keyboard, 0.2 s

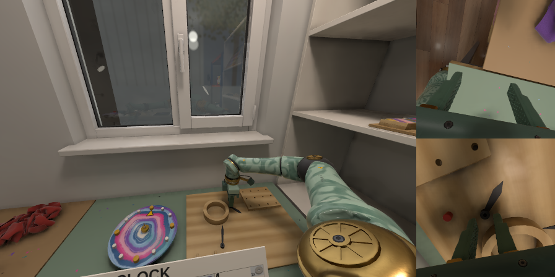R 111 530 533, 0 100 0, 2 0 -100, 25. L -566 393 -1, 0 100 -1, -17 1 99, 70. Base. Camera 575, 0 35 94, 100 0 0

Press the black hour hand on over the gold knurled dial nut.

R> d1 f1
